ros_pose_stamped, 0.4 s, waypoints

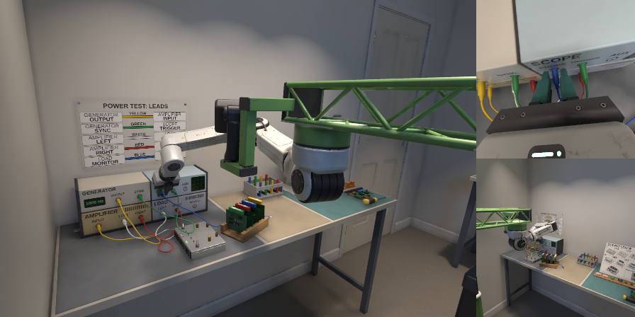R 908 246 146, 64 0 -77, -1 -100 0, 21. Base. Camera -114 539 548, 82 -53 -24, -54 -84 4
pose: {position: {x: 0.9080, y: 0.2456, z: 0.1456}, orientation: {x: 0.940, y: -0.003, z: 0.340, w: 0.001}}
gripper: {position: 0.0208}
base: {forward: 0.0000, left: 0.0000, turn_left: 0.000}

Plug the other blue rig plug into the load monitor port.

pose: {position: {x: 0.8821, y: 0.2302, z: 0.1715}, orientation: {x: 0.948, y: -0.047, z: 0.313, w: 0.020}}
gripper: {position: 0.0341}
base: {forward: 0.0001, left: 0.0000, turn_left: 0.000}
